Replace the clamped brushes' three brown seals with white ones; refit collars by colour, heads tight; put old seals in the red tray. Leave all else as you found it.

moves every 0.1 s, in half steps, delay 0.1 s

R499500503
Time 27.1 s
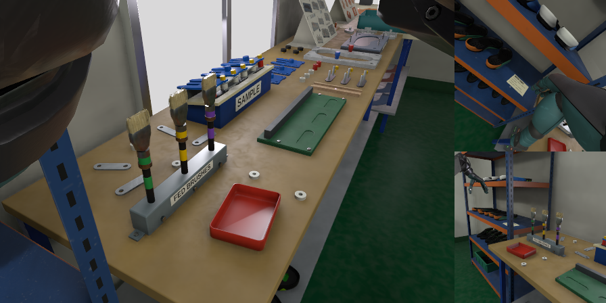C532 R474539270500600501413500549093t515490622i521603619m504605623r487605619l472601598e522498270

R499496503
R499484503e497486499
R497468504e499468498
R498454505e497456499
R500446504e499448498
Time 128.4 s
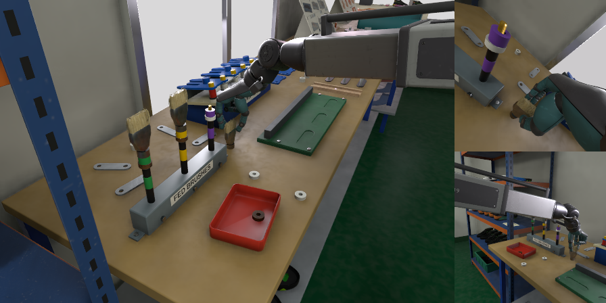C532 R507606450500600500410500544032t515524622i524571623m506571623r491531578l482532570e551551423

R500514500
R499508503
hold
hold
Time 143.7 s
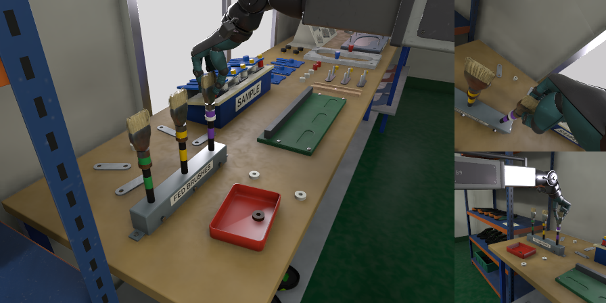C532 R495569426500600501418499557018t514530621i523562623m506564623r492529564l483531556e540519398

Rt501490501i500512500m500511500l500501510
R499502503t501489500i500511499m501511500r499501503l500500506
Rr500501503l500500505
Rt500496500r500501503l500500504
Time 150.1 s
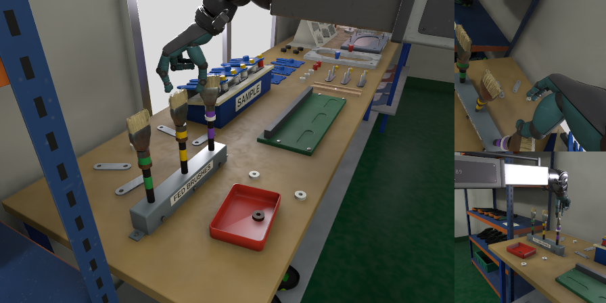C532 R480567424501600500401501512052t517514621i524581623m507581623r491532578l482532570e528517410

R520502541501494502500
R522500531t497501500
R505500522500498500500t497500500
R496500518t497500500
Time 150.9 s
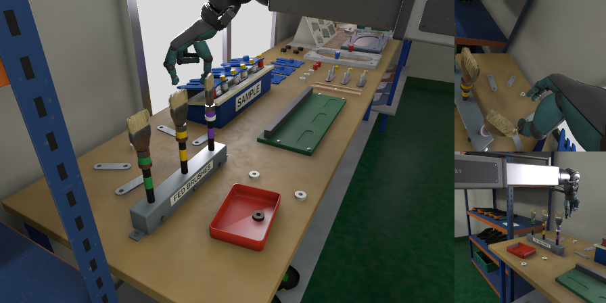C532 R484567436500600500400500508050t515516621i524581623m507581623r491532578l482532570e531518421

R550500470
R537502459500492500500
R521508452500476500500
R508510461499472498500
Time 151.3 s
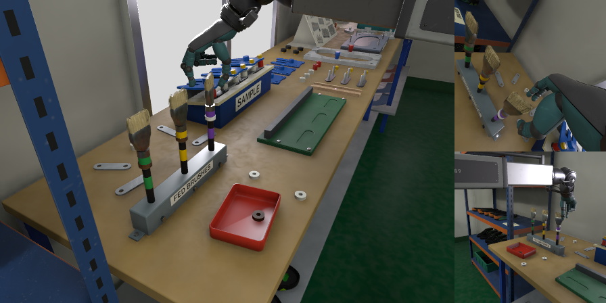C532 R494567429500600501400500504051t515514622i524581623m507581623r491532578l482532570e541518415

hold
R501502497
hold
hold
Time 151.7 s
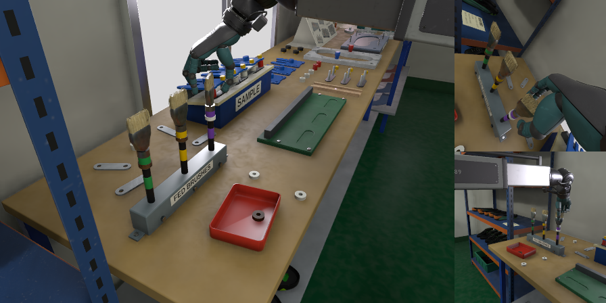C532 R495569426500600500400500494051t515514622i524581623m507581623r491532578l482532570e541519414

R498500501
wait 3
R496500502t500502500i500495500m500496500
R495500503t500505500i500492500m500493500
Rt500509500i500489500m500490500
Rt500509500i500489500m500489500
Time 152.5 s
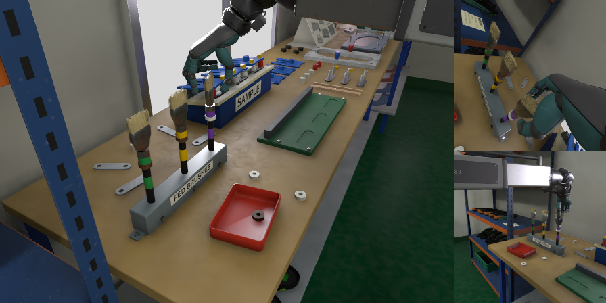C532 R494569426500600500400500494046t515516622i524577623m507577623r491532578l482532570e541519414

Rt500507500i500496500m500494500
Rt500505500i500496500m500494500
Rt500502500i500497500
Rt500503500i500497500
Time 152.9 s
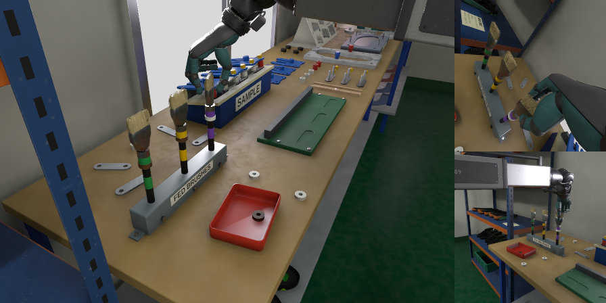C532 R494569426500600500400500494027t515525622i524568623m507567623r491532578l482532570e541519414

Rt500504500i500498500m500498500
Rt500504500i500496500m500496500
Rt500504500i500496500m500494500
Rt500504500i500496499m500494499
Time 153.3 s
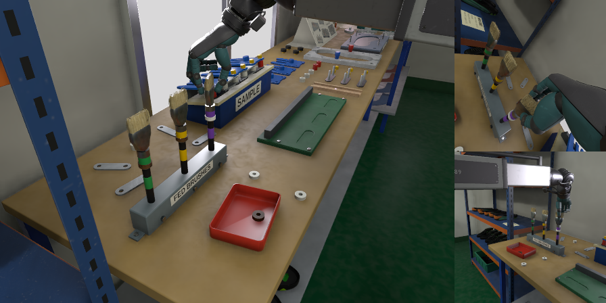C532 R494569426500600500400500494020t515529622i524564623m507563623r491532578l482532570e541519414

Rt500504500i500501500m500494500
Rt500499500i500501500m500495500
Rt500505499i500498500m499498499
Rt501518493i499491498m499492495r500499496l501500498
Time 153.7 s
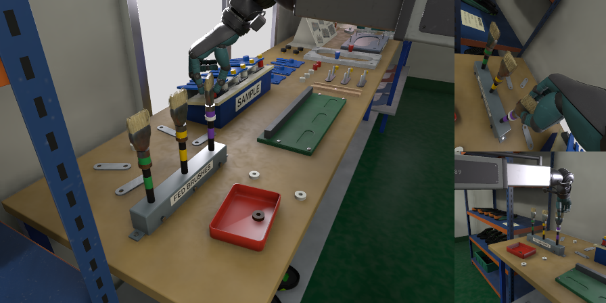C532 R494568426500600500400500494015t515530622i524563623m507558624r491532578l482532570e541519414

Rt503531486i498485496m499486492l501499496
Rt504534482i497483494m499483490r500499496l502499496
R499500503500502500500i497483495m498482491r500499496l502500496
R499500503500528500500t504533483r500499496l502500496
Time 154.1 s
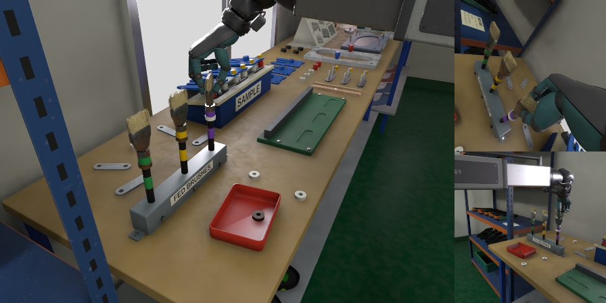C532 R494569426500600500400500494011t515533621i524561622m505557622r491531575l483531566e541519414

R499500503500562500500i497483494m501482491r500499496l501499496
R501500502500584500500m499482490r500499496l500499496
R501500502500590500500i498484495r500499496l500499496
R501500502500590500500r500499496
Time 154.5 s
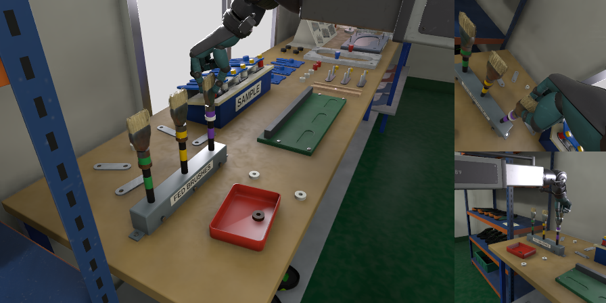C532 R495569426500600499407500538010t515533621i522560622m505557623r491530571l483530560e541519402

R503500501502588499500r500499496l501500498
R503500501502590499500i497485495r500500496
R502500499502590499500r500500496l500501499
R502500499500590500500
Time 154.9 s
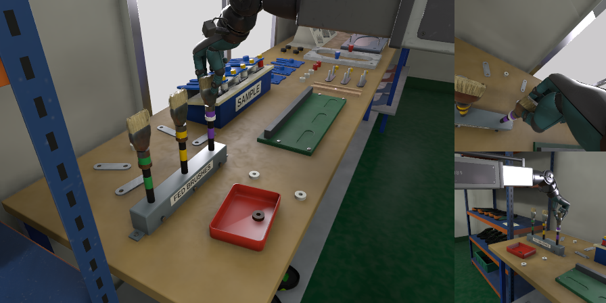C532 R495569426500600500441500581010t514533622i524559622m506558623r492529567l484530558e536519392

R502500499499588498500
R503500501501562497500t507533483m499480489r500500497
R502500499501528497500
hold
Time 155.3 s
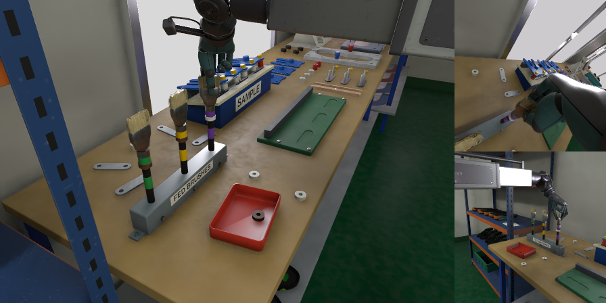C532 R495569426499600500494500600010t512533621i524558622m506559623r492529565l483531556e523519387

hold
R504500498499530498500
R504500498497562499500t509533482m499479488
R504500498497578499500
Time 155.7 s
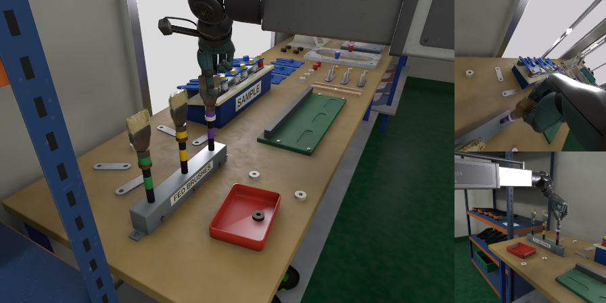C532 R495569426500600501510499599010t512534621i524558622m505559623r492529565l483531556e517519386

R503500496499578498500
R501500497499578498500
R501500497499578498500t512533483i498489497m496476487
R502500495497580499500
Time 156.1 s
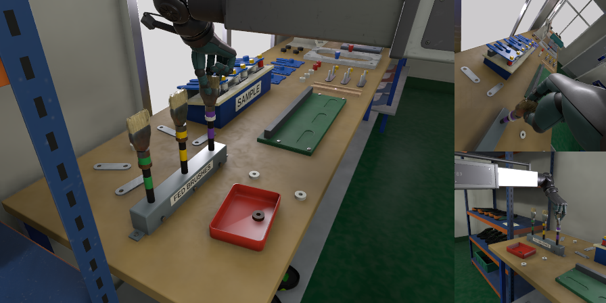C532 R495569426499600501555500583009t509534621i523556621m509561624r492529565l483531556e506519389

R502500495497574499500t516533482i498491497m496474486
R500500496497548499500m496475487
R500500496497520499500
Rt519534482i498493498m497475487
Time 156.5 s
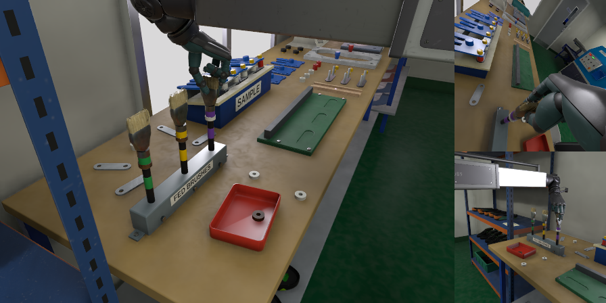C532 R495569426500600502587499549009t507534621i523555621m509562624r492529565l483531556e495519397

hold
Rt516526488i499494498m497480490
R501500493t506510497i500498499m500493497r500500499l500500501
Rt499500500i501500500m500501500r499500500l499500500
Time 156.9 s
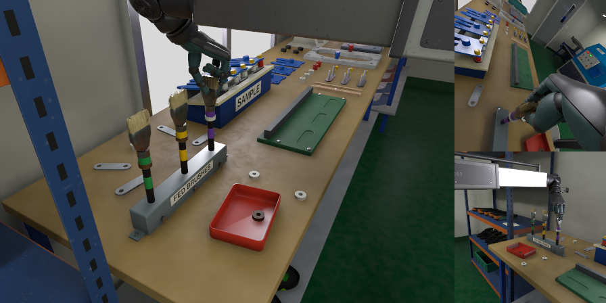C532 R495569426500600501588499548009t509534621i523555621m511562624r492529565l483531556e495519397

Rt499499500r499500500l501500500
R498500496497502499500i499500500m499500500r501500500l501500500
Rt500499499i499500500m499499499r501500500l501500500
Rt500497500i499502501m499501499
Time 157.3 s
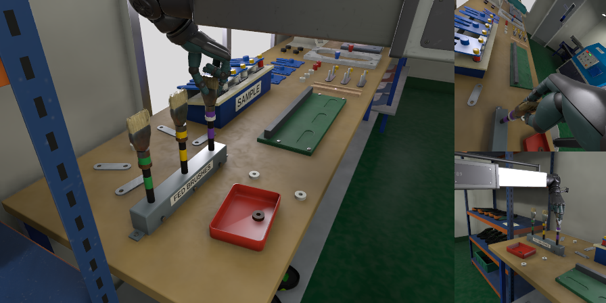C532 R495568425500600501588499547013t507533621i524557622m510566625r492529565l483531556e495519397

Rt502494500i500508501m499503498r499500503l500499504
Rt505492501i500513501m498505498r499501505l500500509
Rt506491501i500515500m498507497r500501505l500500506
R501500502t505490501i500512500m497510498l499502509
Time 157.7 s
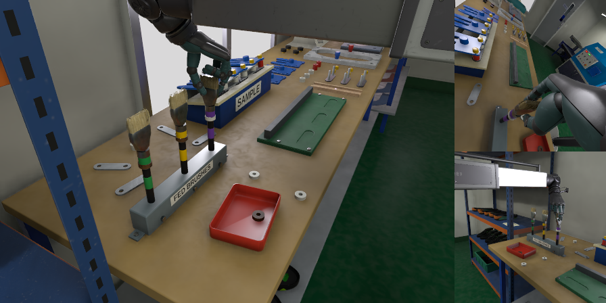C532 R495569425500600501588499547025t510528621i523565623m509570624r492529568l483530560e495519397

Rt503494500i500506499m498506499r500501503
Rm499502501
Rm500498501r499501503l501501504
R501498502500498500500r499501503l501501503
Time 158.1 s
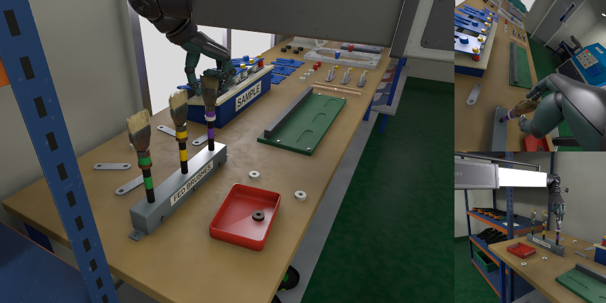C532 R495569425500600500588500547043t515519622i523576623m506578622r492530574l481532568e495519397

R501488502500486500500r500501503
R500478500500472500500r500500502
R500472500498464501500
R501472502500462500500
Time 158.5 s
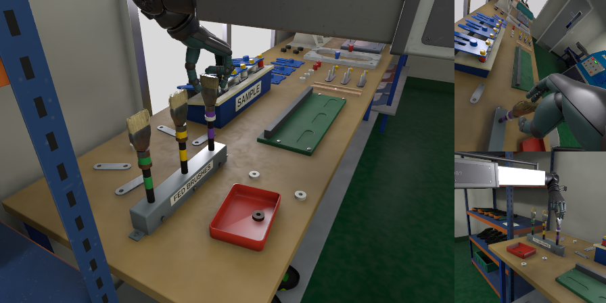C532 R495566425500600500581500558042t515519621i523576623m506576623r492531578l482532570e497517395

R500474500500462500500
R498476496500462500500
R496478493501462502500
R494480489501464502500
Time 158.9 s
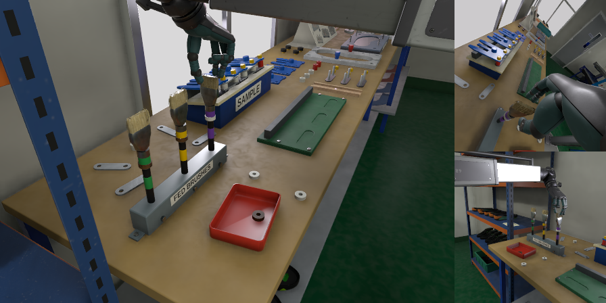C532 R495560424500600500560500580042t515519621i523576623m506576623r491531578l482533570e504511389

R493482488500464500500
R491486487500462500500
R490488485500462500500
R491490484500462500500
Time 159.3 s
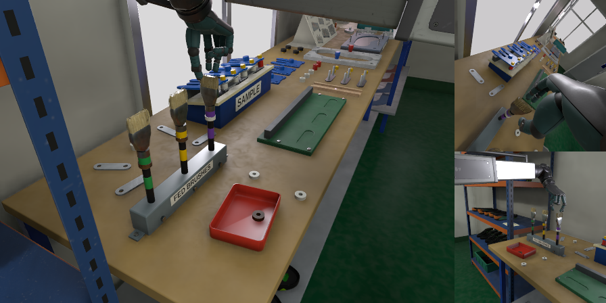C532 R493557421500600500539500592042t515519621i523576623m506576623r491531578l482533570e508509385

R491492484500462500500
R491492484499464503500
R490492482499464503500
R490494482500462500500
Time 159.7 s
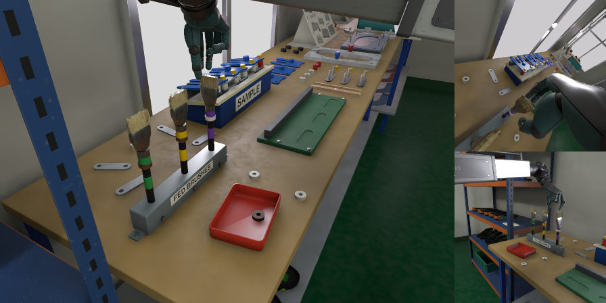C532 R491555418500600500514500599042t515519621i523576623m506576623r491531578l482533570e513507380

R489494483500462500500
R490494485500462500500
R491496484498462501500
R490496482498464501500
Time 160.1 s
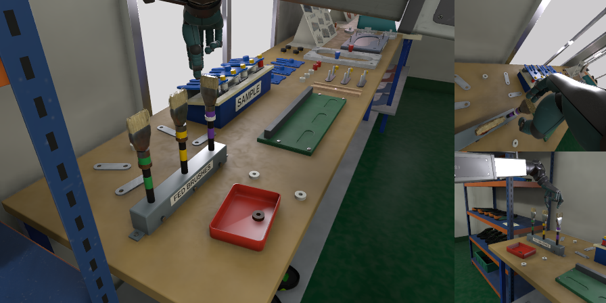C532 R489554414501600500486500599042t515519621i523576623m506576623r491531578l482533570e519506377

R489496483501464502500
R489496483501462502500
R489496483498462501500
R490496482498462501500
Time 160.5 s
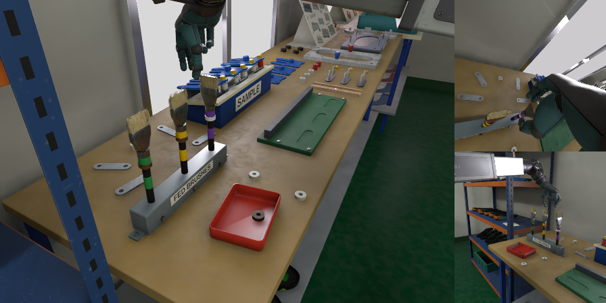C532 R487553410500600500460500592042t515519621i523576623m506576623r491531578l482533570e524506376

R489498483500462500500
R488498482500464500500
R488496482498464501500
R489498481498462501500
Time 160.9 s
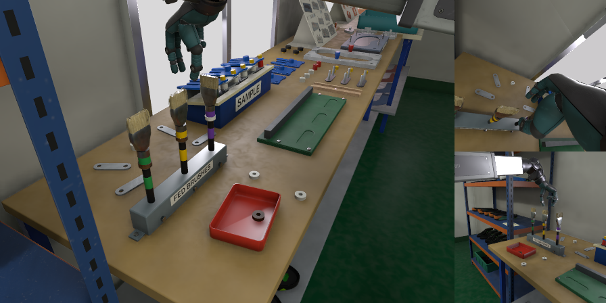C532 R484552406501600500437500578042t515519621i523576623m506576623r491531578l482533570e527505376

R487500480498462501500
R487502480498464501500
R491510487500466500500
R495516496500472500500
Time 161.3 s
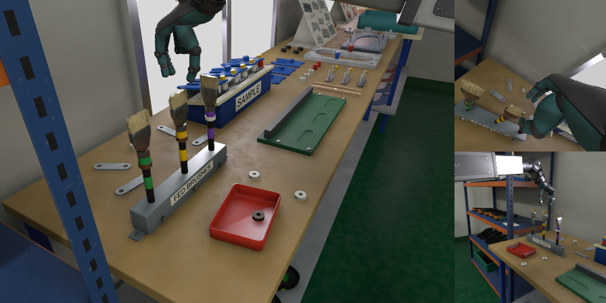C532 R482552401500600500419500558042t515519621i523576623m506576623r491531578l482533570e529505377

R498514501498482501500
R501506502
hold
hold
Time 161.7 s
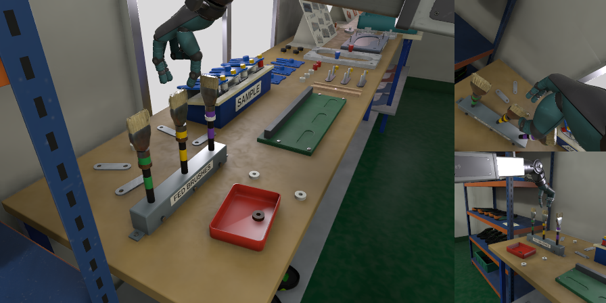C532 R481554401500600500413500549042t515519621i523576623m506576623r491531578l482533570e530507380

hold
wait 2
R499520503t500502500i500497500m500497500
R497538504t500504500i500496500m500496500
R496546505m500496500
